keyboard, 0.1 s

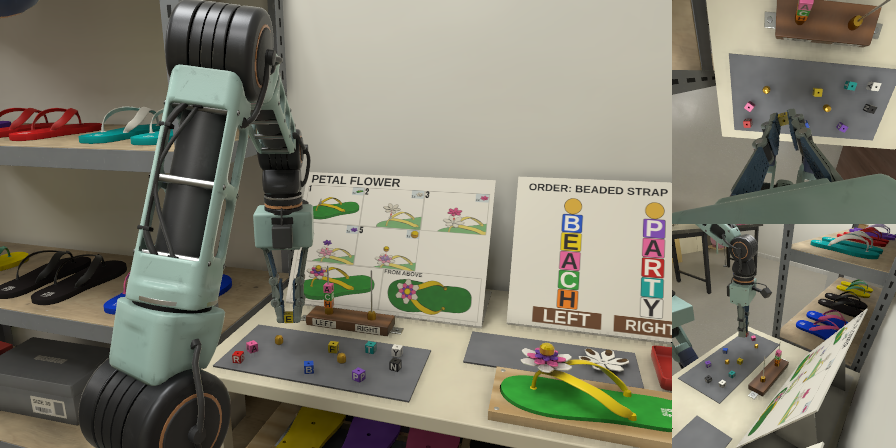R -93 413 920, 0 100 0, 100 0 -1, 15. Base. Camera 502, -1 27 96, 100 3 0

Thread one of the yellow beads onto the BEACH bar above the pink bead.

> d8 r11 w16 e2 x7
